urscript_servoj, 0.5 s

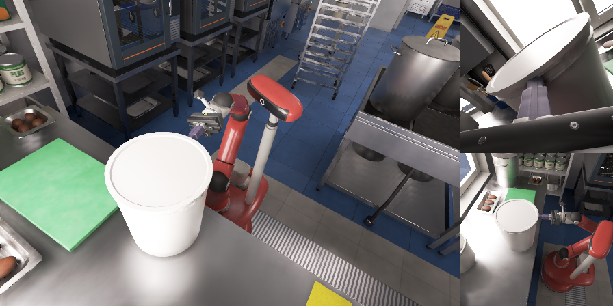R joints -11 -41 -1 100 -6 34 -153, 336 34 293, 99 12 -4, 10 -92 -37, 0. Torso joints 181. Camera 796 394 829, -64 -31 -70, -53 84 12
servoj([-0.1866, -0.7236, -0.0104, 1.7444, -0.1015, 0.5951, -2.6771])
rq_move(255)
set_torso([0.181])

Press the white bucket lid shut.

servoj([-0.1872, -0.7510, -0.0118, 1.7919, -0.1057, 0.5670, -2.6732])
